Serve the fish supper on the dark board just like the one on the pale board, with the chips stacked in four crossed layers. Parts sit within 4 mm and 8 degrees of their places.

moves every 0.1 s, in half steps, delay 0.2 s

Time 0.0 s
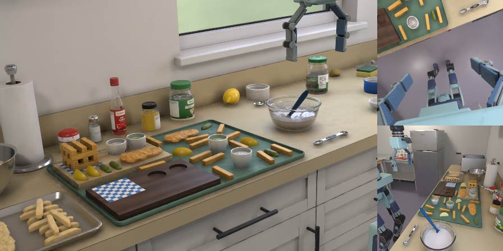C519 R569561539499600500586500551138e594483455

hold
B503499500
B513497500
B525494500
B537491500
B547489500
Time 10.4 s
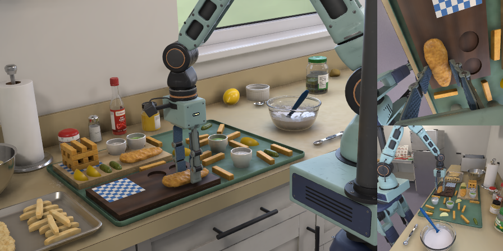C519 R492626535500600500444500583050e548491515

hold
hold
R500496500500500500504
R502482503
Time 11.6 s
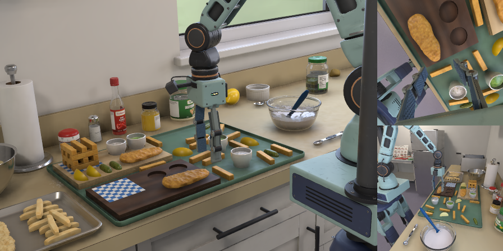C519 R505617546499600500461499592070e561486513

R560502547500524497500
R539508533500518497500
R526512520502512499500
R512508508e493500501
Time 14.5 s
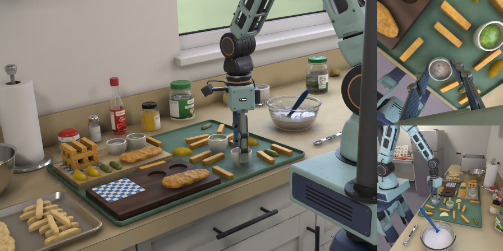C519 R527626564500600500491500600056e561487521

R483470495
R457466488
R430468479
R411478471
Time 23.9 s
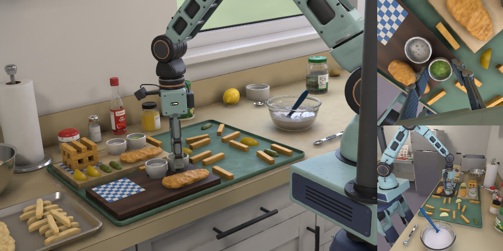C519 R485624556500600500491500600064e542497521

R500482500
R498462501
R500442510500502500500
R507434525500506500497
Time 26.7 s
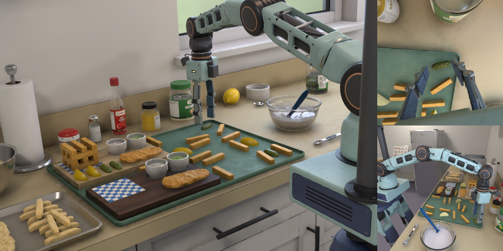C519 R506625644500600500558500582062e544539566

R500522500
R500524500
R498520501
R498512501
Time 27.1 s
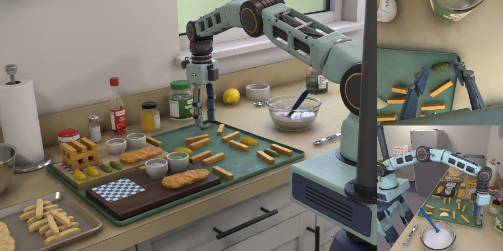C519 R506629644500600500558500582062e543540567

R500506500
hold
hold
hold
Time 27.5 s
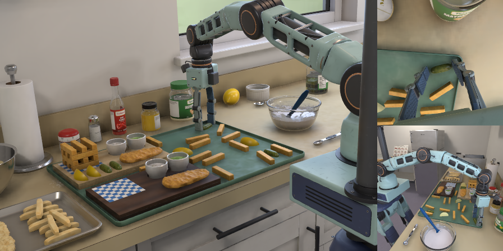C519 R506631644500600500558500582062e543542567

R500500500500502500487
hold
R500500500500500500500
hold
hold
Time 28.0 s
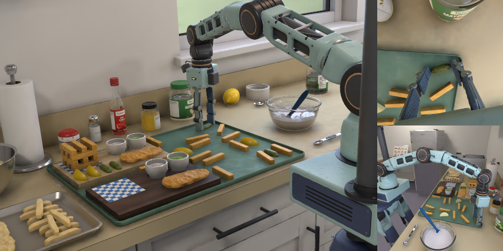C519 R506631644500600500558500581054e543542567

hold
R499490498
R498474497500498500500
R493456482500494500500
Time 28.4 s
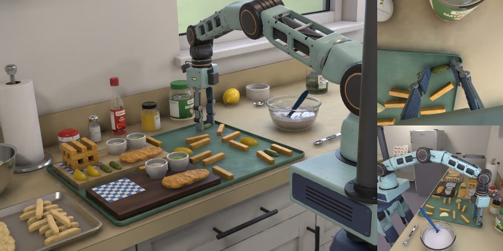C519 R506631644500600500558500581051e543542567

R488444459500488500500
R480444434500482500500
R474456413500478500500
R470470401499474498500
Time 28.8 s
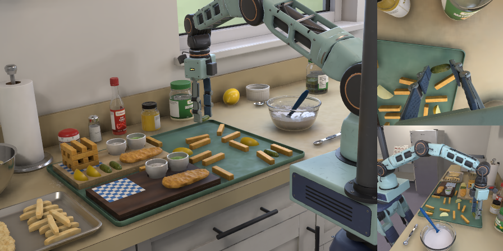C519 R504621638499600500553500585051e543533563

R469482397499472498500e490432433
R469492397499470498500e492442435
R471498396499472498500
R469500397497472500500
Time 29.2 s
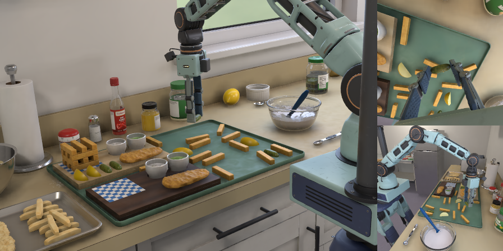C519 R497615616500600501534499594051e542515549

R468502395498472501500
R469500397500472500500
R469500397499472498500
R468500395497470500500
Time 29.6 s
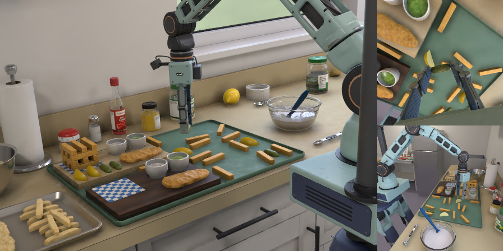C519 R490615593499600501513499599051e542504536

R471500396497470500500
R471500396500472500500
R469500397500472500500
R468500395497472500500
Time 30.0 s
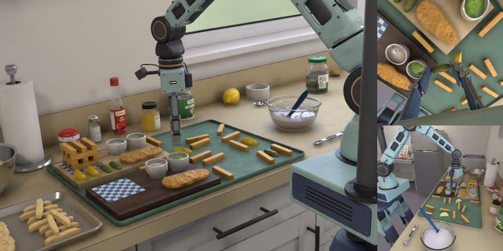C519 R484615570500600501491499600051e542498526

R470500398499472498500
R469500397500472500500
R469500397498472501500
R469504397497472500500
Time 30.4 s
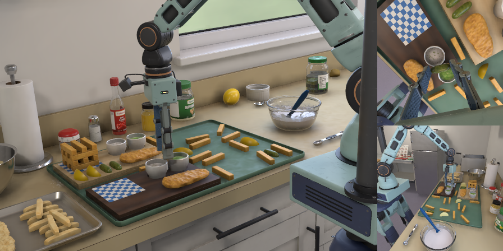C519 R477615547500600501469499595051e542495517

R470510398499472498500
R472520407500474500500
R478530428498480501500e476512476
R487536454498488501500
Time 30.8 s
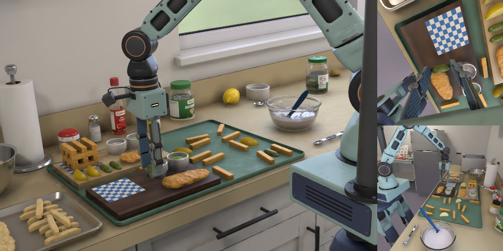C519 R470617524500600501450499586051e540495510

R493534475498494501500
R495522491500498500500
R499510498
hold
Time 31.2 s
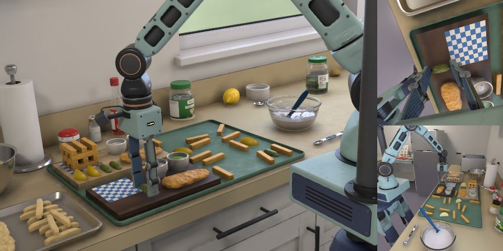C519 R468624515500600500443500582051e535497506

R501500502
hold
R500504500
R499510498500498500500
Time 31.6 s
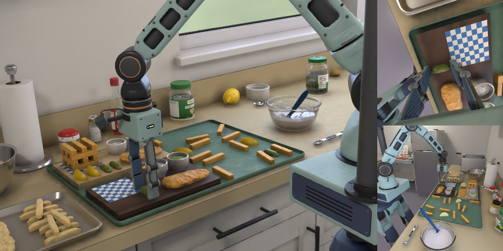C519 R468625515500600500443500582051e534498506

R500512500
R500510500
R500504500500500500513
hold
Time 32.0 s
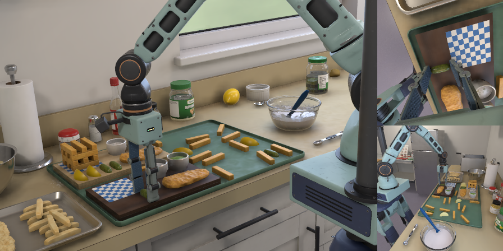C519 R468627515500600500442500581051e533499506

R500500500
hold
hold
hold
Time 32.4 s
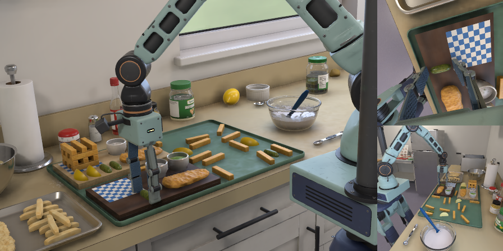C519 R468627515500600500442500581064e533499506

R501492502
R501478502
R513464510500500500506
R533456525
R555462543
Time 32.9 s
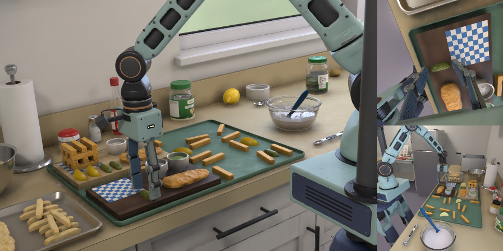C519 R468624515500600500442500581064e534498506

R572476555
R579488560499502498500
R580496562
R579500565
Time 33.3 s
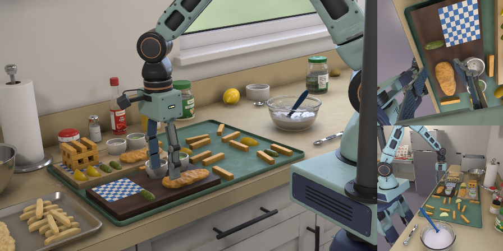C519 R481617525499600500442499581070e545491508

R581500563500502500500
R581500563
R581500563
R579500565
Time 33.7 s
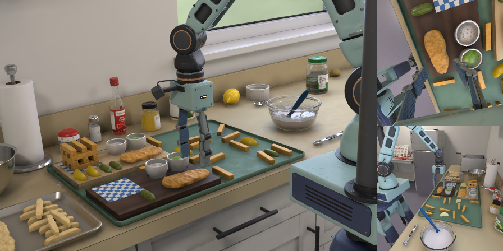C519 R499617540499600500443499582070e556487512

R578500563500502497500
R581500563
R581500563
R581500563
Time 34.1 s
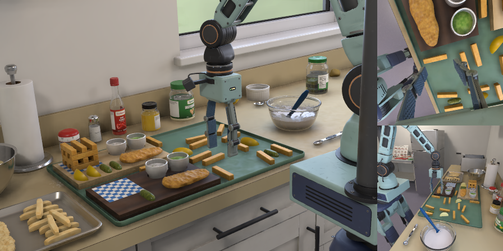C519 R514617552499600500444500583070e564485514

R579500565502502499500
R577504561
R577510561500502500500
R568520553e502510529
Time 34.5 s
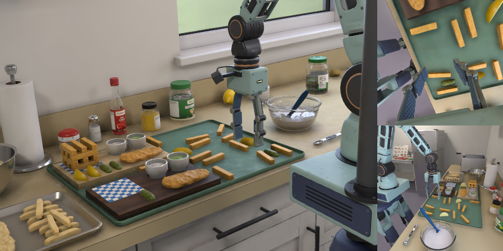C519 R534617568499600500445500583070e570484518

R554530542
R534534527
R518532513
R505522503
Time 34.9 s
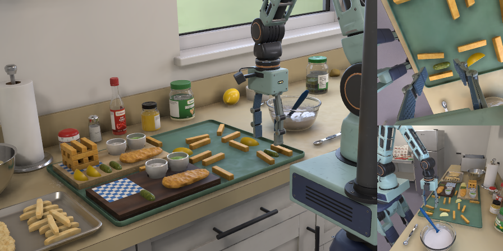C519 R547622578499600499445500584070e571486524

hold
hold
hold
hold
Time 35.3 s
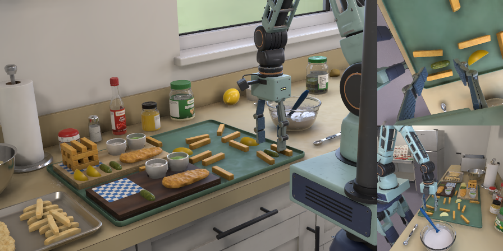C519 R549626580499600500445500584070e570488528

R501512502
R501524502
R500524500
R500518500
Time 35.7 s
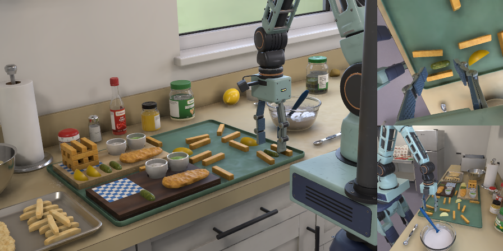C519 R549627580499600500445500584070e570488529

R500512500
R500508500
hold
hold
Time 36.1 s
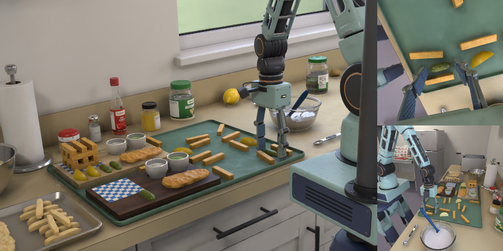C519 R549631580499600500445500584070e568490532

R500500500500502500479
hold
hold
hold
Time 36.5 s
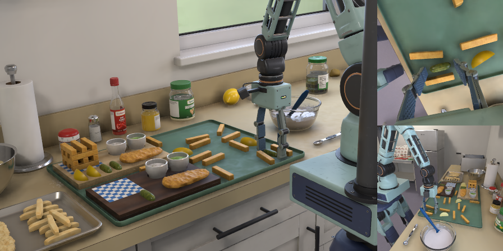C519 R549631580499600500446500584068e568490532

R500500500
hold
R500498500
R500484500500500500497
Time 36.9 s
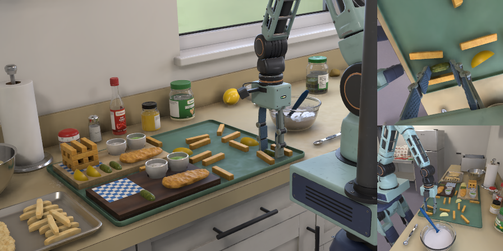C519 R549631580499600500446500584052e568490532

R496466498
R483450488
R466444473
R443458454500498500500
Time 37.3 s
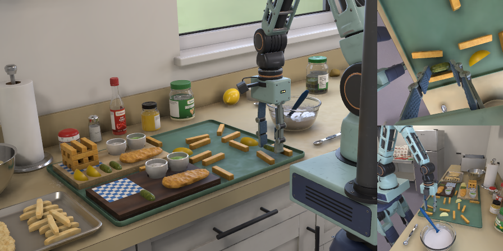C519 R548626579499600500446500584051e569488529

R424478440
R418494435
R416500434499498498500
R415500432
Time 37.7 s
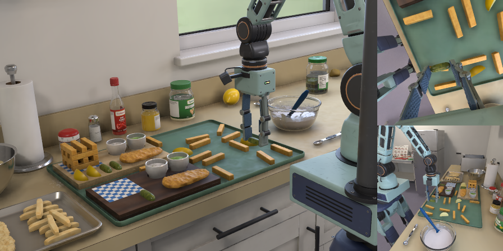C519 R535618569499600500445499584051e570485519

R415500432
R416500434
R418500435500498503500
R415500432
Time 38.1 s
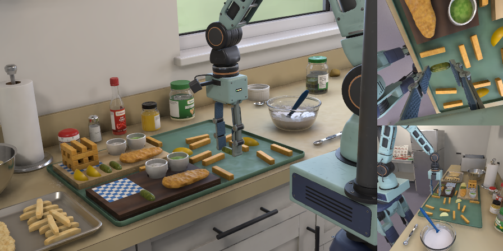C519 R516619554500600500444500583051e564485515

R416502434
R416502434500498500500e455514482
R418500435e454516481
R416500434e454518483
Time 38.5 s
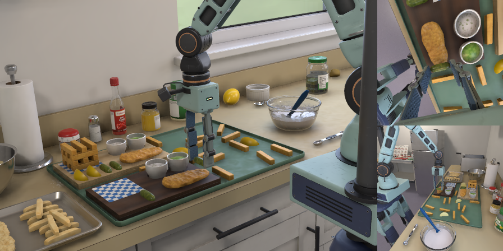C519 R498619539500600500444500583051e556487513

R419504437498498501500e453520486
R430514448
R446522458
R469526476
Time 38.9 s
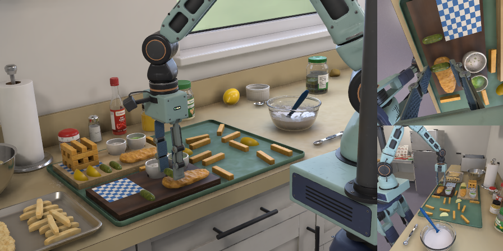C519 R482619526500600500443500582051e546491509

R487524490
R498516497
hold
hold
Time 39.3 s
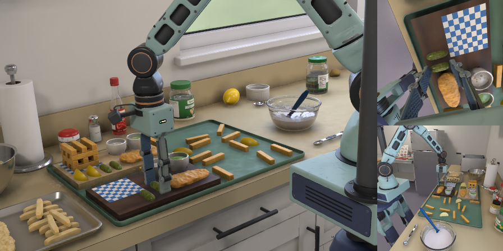C519 R474624520500600500442500582051e538495508

hold
R498506501
R498514501
R501512502500498500500
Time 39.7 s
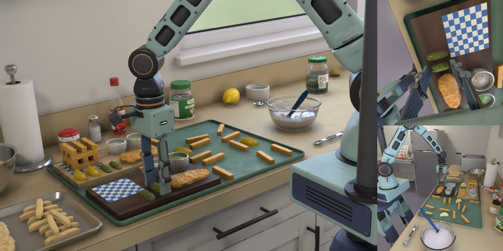C519 R474625520500600500442500582051e538496508

R503504500500498500513
R500500500
hold
hold
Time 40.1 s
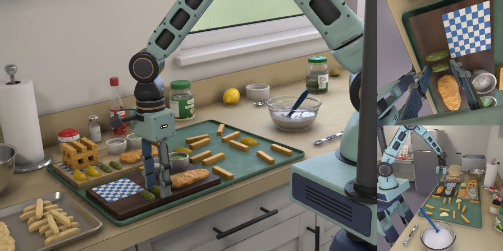C519 R474627520500600500442500581053e537496508

R502498499
R502486499
R502470503500500500510
R512454518500498500500
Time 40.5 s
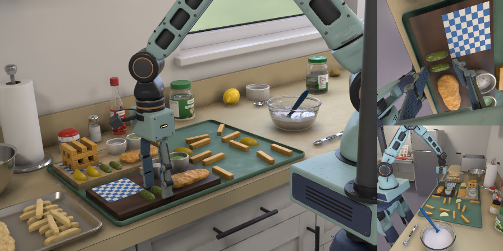C519 R474627520500600500442500581065e537496508

R527448537500496500500
R546462558500494500500
R557478575500490500500
R562492581500490500500
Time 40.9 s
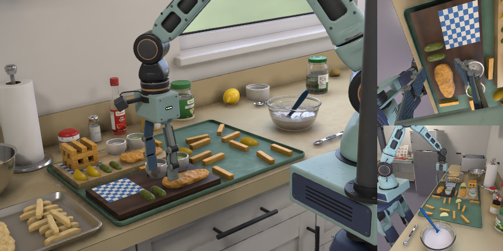C519 R478617526499600500440500580075e544492509

R562498581500490500500
R563500583502490499500
R562500581502490499500
R560500582499488498500
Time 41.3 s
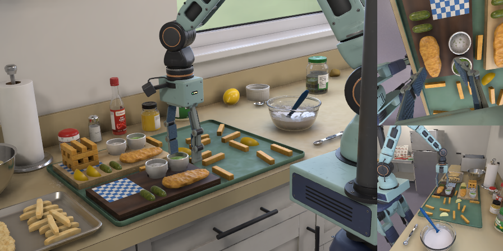C519 R492615543499600500434499575075e553489514

R562500581499488498500
R563500583502490499500
R563500583502490499500
R560500582500490500500e513504526
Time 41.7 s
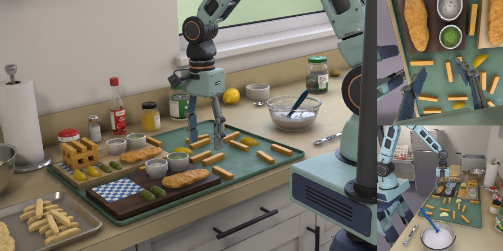C519 R506615562499600499428500569075e558488520

R560500582500490500500
R563500583502490499500
R563502583502490499500
R559506578502490499500
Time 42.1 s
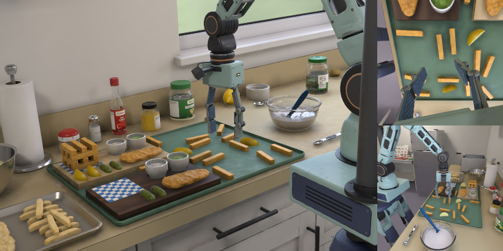C519 R519615580499600499422500563074e562489526

R557510575502490499500
R547522562500492500500
R536530548500494500500
R521532529
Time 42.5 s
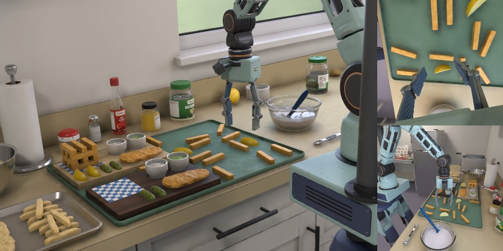C519 R531616595500600500418500558075e566492535

R509526511503498500500
R502514503
R500504500
R500500500
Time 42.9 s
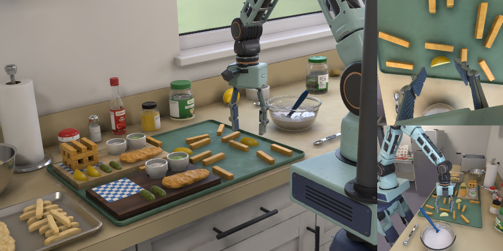C519 R536623602499600499416500555075e566496542

hold
R500502500
R498516501
R498530501
R500534500
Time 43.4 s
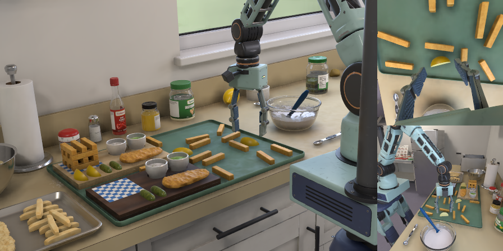C519 R536624602499600500416499555074e566496542

R500528500
R500518500
R500510500
hold
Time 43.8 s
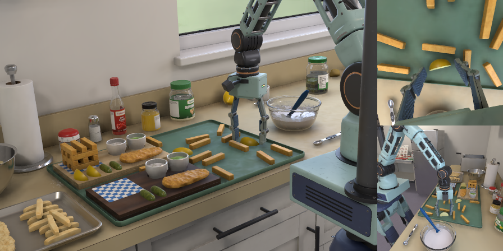C519 R536630602499600500416500555075e565499546

hold
R500500500500500500479
hold
hold
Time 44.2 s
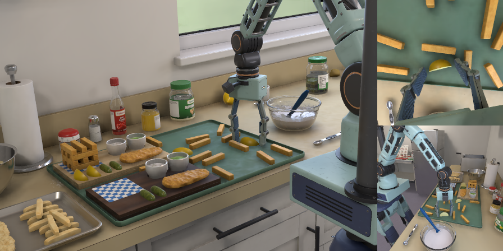C519 R536631602499600500416499555074e564500546

hold
hold
hold
R500496500
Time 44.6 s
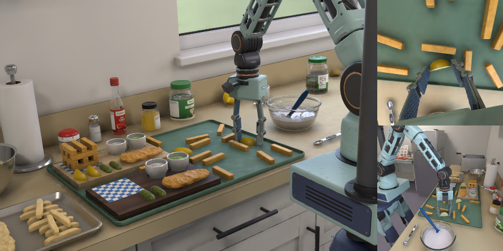C519 R536631602499600500416499555056e564500546

R500482500
R499464498
R490446487500502500500
R479436473500504500500
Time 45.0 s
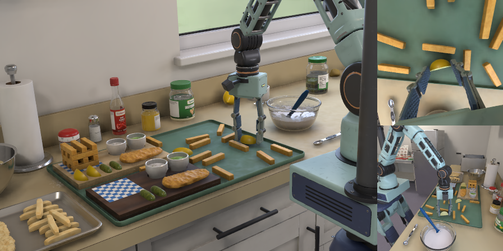C519 R536628602499600500416499555056e565499545

R459448448500506500500
R440470428499508498500
R431488417499510498500
R432498418500510500500
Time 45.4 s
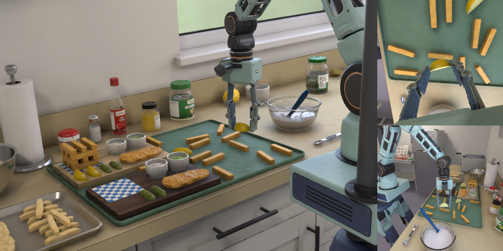C519 R530617594499600500419499558056e566493537

R431500417500510500500
R432500418498510501500e473494463
R432500418498510501500
R434500417500510500500
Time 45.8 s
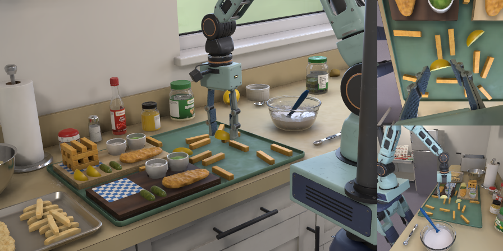C519 R514616576500600501423500564056e561490527

R434502417500508500500
R431500417498508501500
R431500420498510501500
R431500417498510501500
